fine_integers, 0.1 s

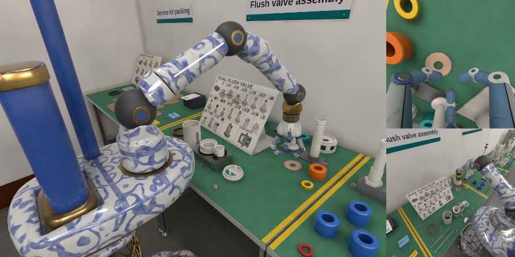R 591 -138 49, -2 1 -100, -6 100 1, 33, tips 0 -25 132, 21 12 132, -21 12 132. Base. Camera -153 -575 593, 51 74 -45, 80 -60 -8
59060,-13797,4923,1013,-31202,-91,3271,0,-2499,13249,2086,1176,13202,-2069,1241,13189,0,0,0

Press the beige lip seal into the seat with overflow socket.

59421,-13786,2682,1330,-31318,-44,3387,0,-2526,13226,2152,1226,13231,-2129,1291,13216,10,5,-1
